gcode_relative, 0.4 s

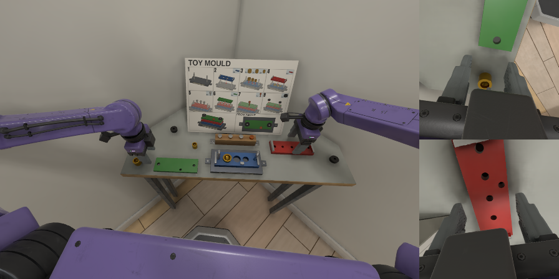R 516 -295 865, 0 0 -100, -100 -6 0, 71. L 390 261 891, 0 -2 -100, -100 -6 0, 47. Base. Camera 121 8 1422, 56 6 -83, 11 -99 0

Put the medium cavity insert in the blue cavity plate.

T2 G91 G1 X-5.3 Y41.4 Z-18.8 A0.0 B0.0 C0.0 S44.3
